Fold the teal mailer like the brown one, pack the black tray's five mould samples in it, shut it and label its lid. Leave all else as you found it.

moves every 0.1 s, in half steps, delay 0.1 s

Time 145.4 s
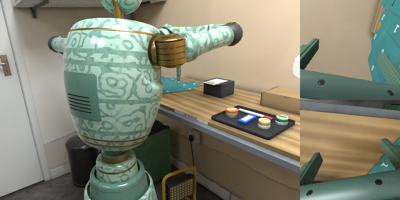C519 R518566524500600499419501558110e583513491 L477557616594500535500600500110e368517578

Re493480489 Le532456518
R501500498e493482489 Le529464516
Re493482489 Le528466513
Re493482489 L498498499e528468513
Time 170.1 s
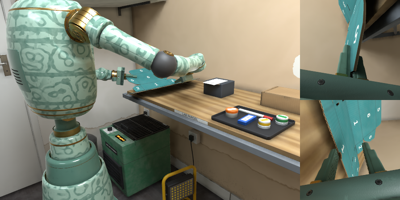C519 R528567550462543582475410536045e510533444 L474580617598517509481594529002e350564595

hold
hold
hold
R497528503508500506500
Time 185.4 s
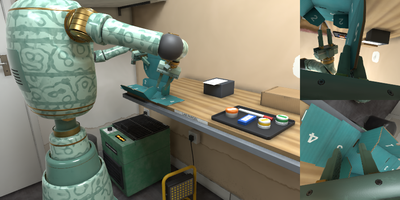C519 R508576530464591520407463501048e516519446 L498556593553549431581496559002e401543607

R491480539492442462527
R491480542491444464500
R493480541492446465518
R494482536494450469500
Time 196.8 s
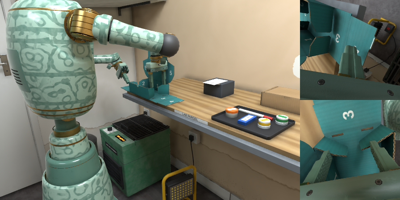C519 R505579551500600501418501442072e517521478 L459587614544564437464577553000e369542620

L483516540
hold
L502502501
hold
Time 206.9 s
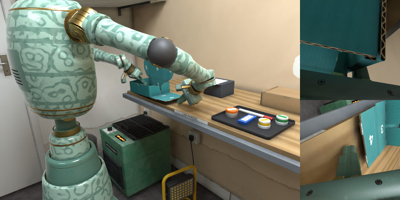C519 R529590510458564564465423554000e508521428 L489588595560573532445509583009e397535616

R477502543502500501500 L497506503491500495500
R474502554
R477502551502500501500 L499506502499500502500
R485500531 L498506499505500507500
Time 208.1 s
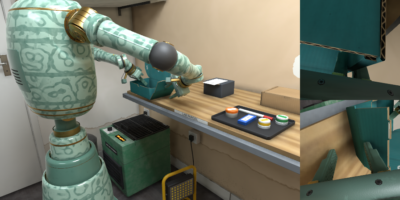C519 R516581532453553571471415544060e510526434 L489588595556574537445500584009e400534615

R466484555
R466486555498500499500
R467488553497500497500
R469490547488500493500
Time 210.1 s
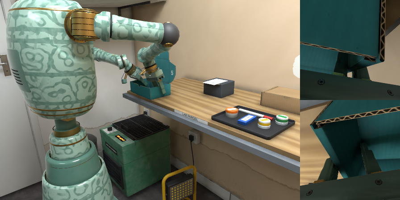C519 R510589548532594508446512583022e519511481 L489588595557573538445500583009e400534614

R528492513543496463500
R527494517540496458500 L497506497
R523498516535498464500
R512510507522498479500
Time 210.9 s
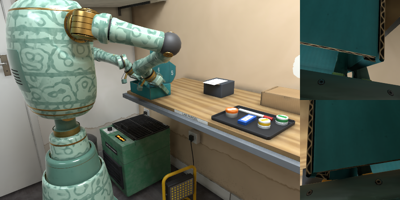C519 R516590552555575537445500583020e518519473 L489588595557573538445500583009e400534614

hold
R501514498
R501516498501502498480e498504506
hold
hold
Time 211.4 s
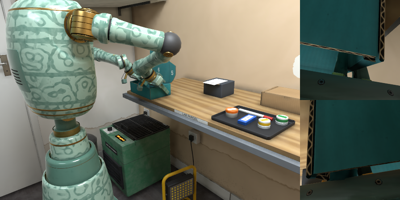C519 R515590552555575537445499583015e518519474 L489588595557573537445500584009e400534614

hold
R502514501497500495525
R502514501
hold
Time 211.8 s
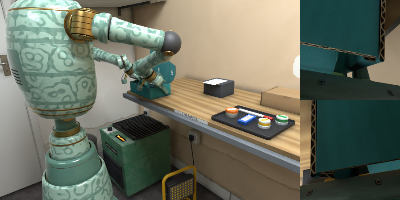C519 R516590552554575537445499583034e518518474 L489588595557573538445500583009e400534614

hold
R503512500498502496500
R504512495486500489500
R508512491477500481500
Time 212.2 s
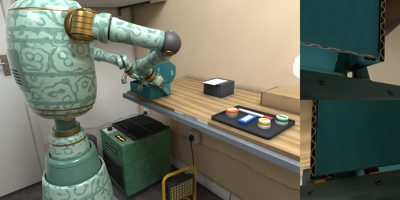C519 R516590551556575534444504583034e518518475 L489588595557573538445500583009e400534614

R508512494483502483500
R504510498495502493500
R500500503506502499500
R499488504513502503500
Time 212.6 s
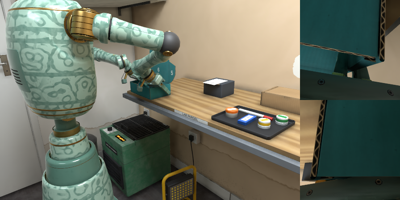C519 R516590551559575529444512582034e517519478 L489588595557573538445500583009e400534614

R498482506518502507500
R496482507516502508500
R498488506
hold
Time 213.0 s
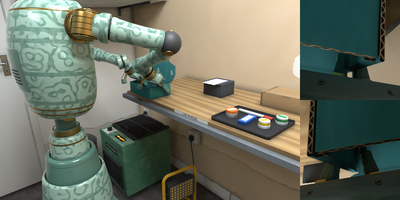C519 R516587552556574536445500584034e518518473 L489588595557573537445500584009e400534615

hold
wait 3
R500500497
hold
hold
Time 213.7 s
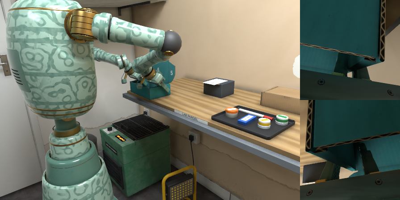C519 R516587552556574536445500584034e518518473 L489588595557573537445500584009e400534615

hold
R497470497495500509500e508470496
R498436493490500518500e515444489
R509414474485498524500e516424461
R525410451480496530508
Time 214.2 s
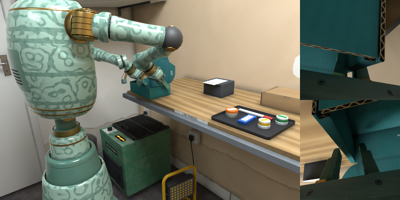C519 R515579550550580533445500583034e521508469 L489588595557573537445500584009e400535615

R540414429478494533500
R549428416475492534522 L498502499
R556446406475492534500 L498484499
R560458399475492534518 L500466500
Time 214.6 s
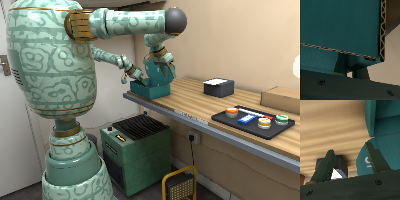C519 R523564537532592522441501581061e521498456 L489588595557573537445500584009e400534615

R561464395478492533500 L500470500
R561464397478492533511 L498486499
R551470413480492528500
R538476435484494520500
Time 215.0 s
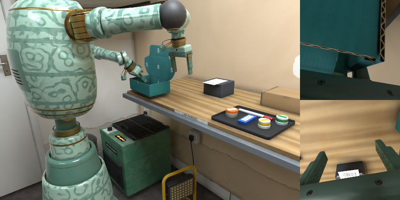C519 R536556517509599508436500577090e518494441 L489583595556574537445499584009e400533616

R520488462
R507494485496500505500
hold
R500500500
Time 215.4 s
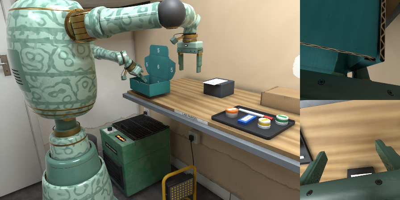C519 R542552508499600501434499575090e517493439 L489583595556574537445499584009e400533616

L500500500
hold
B500499499
B499493499
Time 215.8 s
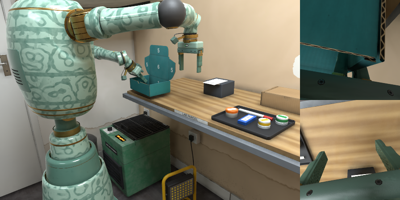C519 R542553508499600500434499575090e517493439 L489583595556574537445499584009e400533615

B499485497
B498476496
B498469494
B497462494
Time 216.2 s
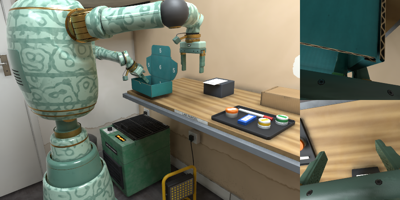C519 R546553501500600500435500576090e522493430 L494583588556574536446500584009e407533608

B496457493
B496453492
B496450491
B496448491
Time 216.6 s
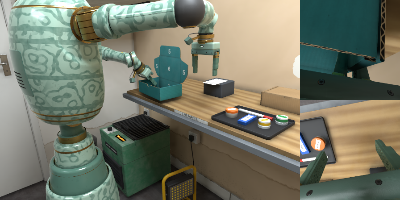C519 R556553485500600500436500577090e529493417 L505583573557574535448500585009e417533596

B496447491
B496449491
B496452491
B496456492
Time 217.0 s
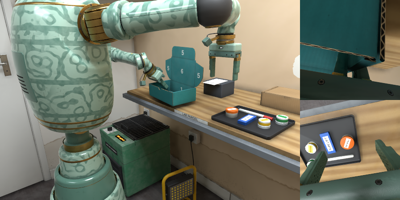C519 R570553460499600500439499579090e542493390 L522583550558574534450499587009e436533574

B497461493
B497467494
B498474495
B499482497
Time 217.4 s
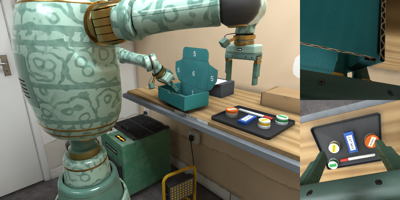C519 R579553443499600500440499580090e549493376 L533583534559574533452499588009e446533561

B499490499
hold
hold
hold
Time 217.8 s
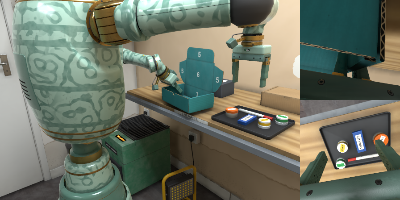C519 R581553440499600500440499580090e550493373 L535583531559574532452499588009e448533559

hold
hold
hold
hold
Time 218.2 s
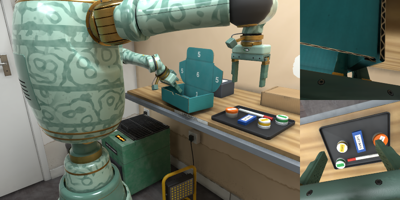C519 R580553440499600500440499580090e550493374 L535583531559574532452499588009e447533559

R507524514500498500488 L506502531500494500500
R518550528500496500469 L513504560500486500500
R529574544498494499500 L519506578498482499500
R531584551500494497490 L519510578498482499500
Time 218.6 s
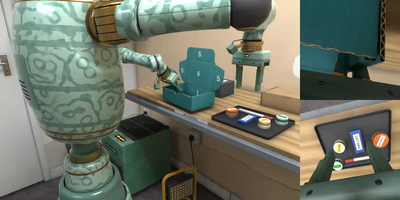C519 R583560444499600500439499579059e551495377 L536584539556574536447499585009e447532560

R526578544500494497500 L512520554498488499500
R520558532501496498500 L505528525500494500500
R510530519501498498500 L501520506
R504510508
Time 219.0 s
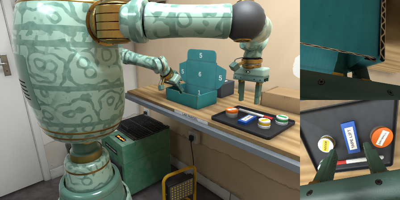C519 R588574453499600500436500577049e555502389 L539587549554574540440500580009e447533559

L496508499
Le503494503
hold
hold
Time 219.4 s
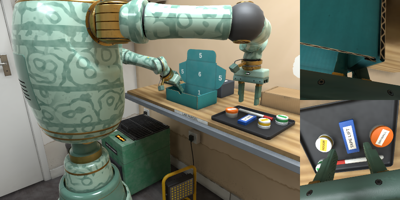C519 R588575453500600500436500577049e555502390 L539587549555573540440500580009e447532560

R500498500
hold
R500498500
hold
R502498501
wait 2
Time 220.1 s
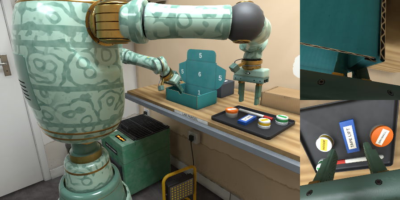C519 R588575453500600500436500577049e555502390 L539587549555573540440500580009e447532560

hold
R500520500 L497508500497500503525
R499542502 L497504500
R497558500 L500474500495500509500
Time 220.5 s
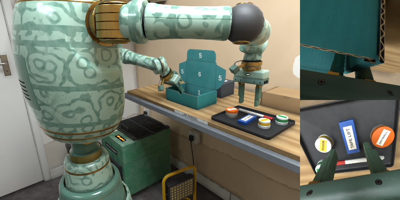C519 R588577453500600500436500577049e555503390 L539588549554574540440500580032e447532560

R498560499 L498436499489500514500
R497556497 L483426504475494515500
R498546499 L466436513460486514500
R499528502 L452450520447478514500
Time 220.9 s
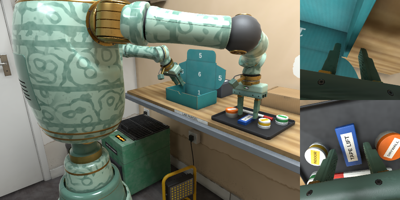C519 R588591453500600500436500577049e555510393 L536575550545585528436509577034e445525565

R499508502500500500481 L444460521443472513500
L442464520441470511500
R498492499 L441462521439470512500
R498462499 L444462521439470512500
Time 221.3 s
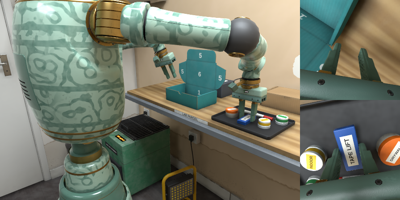C519 R588592454500600500436500577033e555511394 L524567555535593498421531553034e434520572

R500426500e503460484 L448462519439470512500
R500410500e503452484 L458460517439470512500
R499418502 L473458514440470510500
R499450502 L496456507441470511500
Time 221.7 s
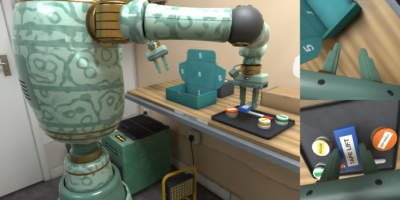C519 R588577453500600500436500577033e555504391 L516560558533589468412541523034e427517575

R500482500500500500500 L519454502441470511500
L541452497440470510500
L553448495440470510500
L561446495441470511500
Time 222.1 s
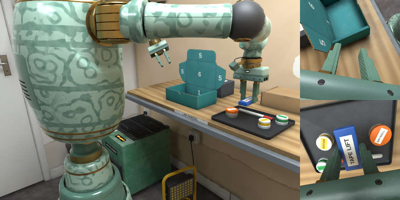C519 R588573454500600500436500577033e555501390 L523548559538568437408534481034e433516574

L562446497443470510500e559516469
L564448498441468509500e559528463
L561450498441470509500e556528460
L555454499448472509500e549520465
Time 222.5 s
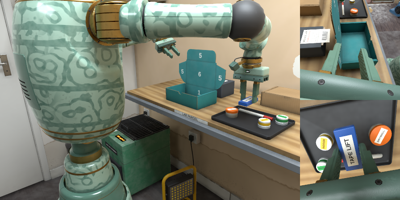C519 R588573454500600500436500577033e555501390 L535538559548544424413516454034e442519568

L547462500457478509500e538512469
L527476502475486505500e522506482
L510492500492494501500e506504492
L500498500
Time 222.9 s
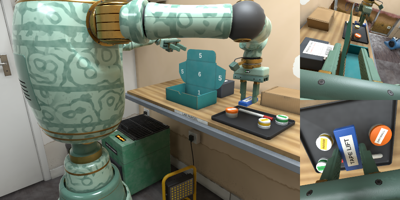C519 R588573454500600500436500577033e555502390 L543532559556526421419498441034e451521562

hold
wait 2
L498498499
hold
hold
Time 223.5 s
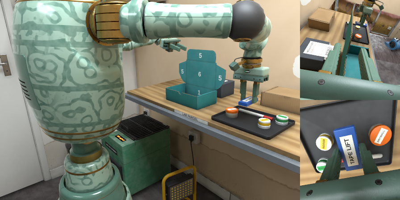C519 R588573454500600500436500577033e555501390 L543532559557526422419499441034e451521562

L498498499
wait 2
R482494522500486500500
R465492549500470500500
R445492579500454500500
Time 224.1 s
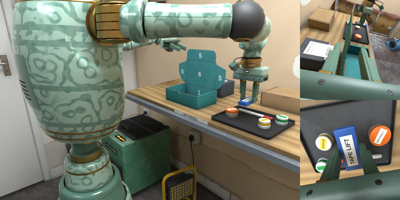C519 R586573456500600500431500573033e556501393 L542532558557526422419499441034e450522562

R433496598500444500500
R425500607500440500500
R424500608500440500500
R424498608502438501500
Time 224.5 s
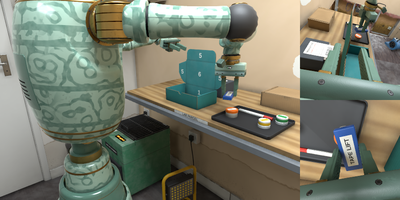C519 R573572474500600500411500545033e557503404 L542532559557526422419499441034e450522562

R425498607500438503500
R424500608500438500500
R422500607500440500500
R422498607500440500500e462506603
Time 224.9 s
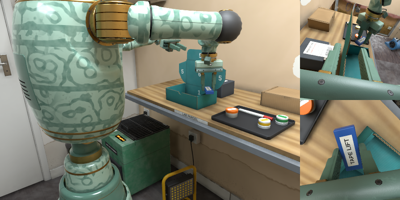C519 R557572496500600499400500500033e554505425 L542532559557526422419499441034e450522562

R424498606500440500500
R427502605503438500500
R431514596502442501500
R453542567500460500500
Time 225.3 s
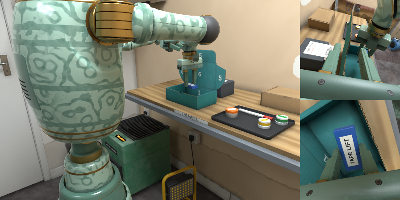C519 R541573519500600499410500457033e544508447 L542532559557526422419499441034e450521562

R474568535501482498500
R490570512
R500558500
R503548497501500498500
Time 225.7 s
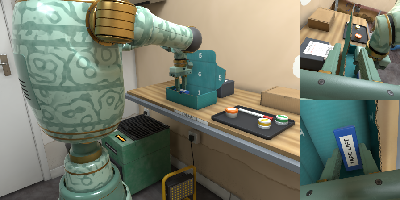C519 R533584529500600500420500440033e534516457 L542532559557526422419499441034e450522562

R501538498
R501522498
R501508498500500500510
R500500497500500500509
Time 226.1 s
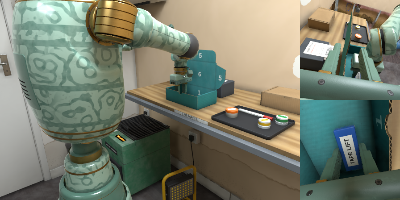C519 R533592529500600500420500440033e531520458 L542532559557526422419499441034e450521562

R500500497
hold
R500494500
R500464500
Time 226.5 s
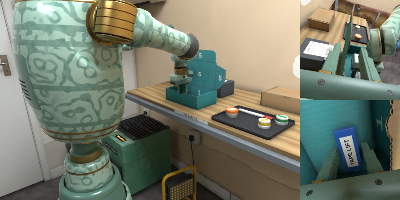C519 R533592529500600500420500440042e532520458 L542532559557526422419499441034e450522562

R503432497
R516412480e540446476
R534412458500502500496
R565442427
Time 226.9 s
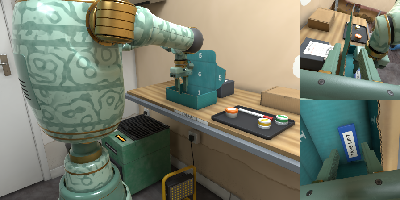C519 R535581527501600500420501440042e536514455 L542532559557526422419499441034e450522562

R587476400
R598494387
R601496383499502502497
R599498385
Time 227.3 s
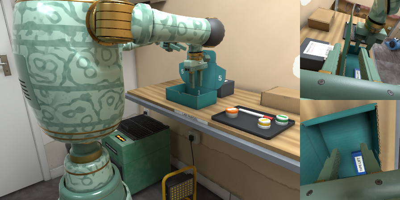C519 R554573506501600501419501441035e552509430 L543532559557526422419499441034e450522562

R601496386499500502496
R609498393499500502500
R612500401499502502500
R615500408
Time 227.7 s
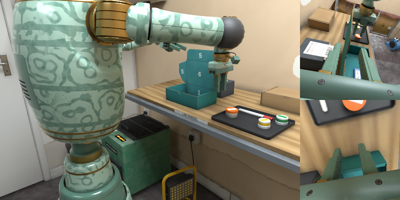C519 R574572486500600501419500441031e555509415 L542532559557526422419499441034e450522562

R612498414498502499497
R592498428
R566500448
R536500472
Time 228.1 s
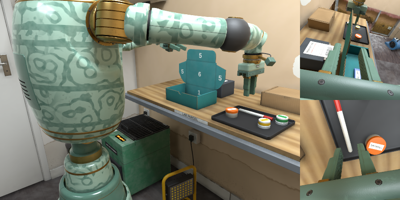C519 R597572469500600500418500442028e556510409 L542532559557526422419499441034e450522562

hold
hold
R499498502500500500500
hold
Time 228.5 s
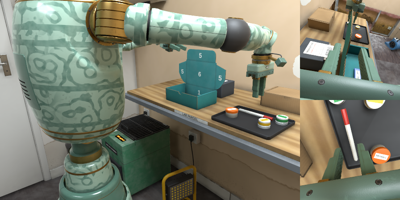C519 R602573465500600500418500442028e556510409 L542532559557526422419499441034e450522562

hold
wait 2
R497500500
hold
hold
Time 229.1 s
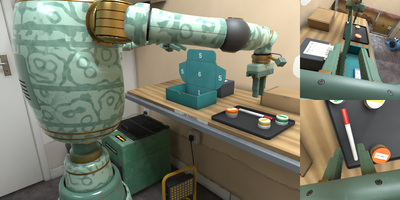C519 R602572465500600500418500442028e556510409 L542532559557526422419499441034e450522562

hold
R497524500e499504504
R496548502500498500500
R496564505
